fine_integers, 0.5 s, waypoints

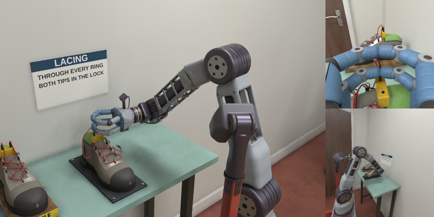R 753 355 185, 3 100 -1, 100 -3 0, 0, tips 18 -6 130, 18 5 131, -18 7 131, -18 -6 131. Base. Camera -189 696 697, 76 -51 -41, -55 -84 2
75319,35477,18498,-12390,-11990,-12220,0,1816,-617,13010,1842,492,13066,-1842,651,13092,-1842,-612,13122,0,0,0

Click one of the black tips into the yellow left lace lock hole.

75319,35485,18609,-12391,-11989,-12220,1944,1816,-1746,13090,1842,1747,13072,-1842,1826,13086,-1842,-1796,13106,14,-3,0
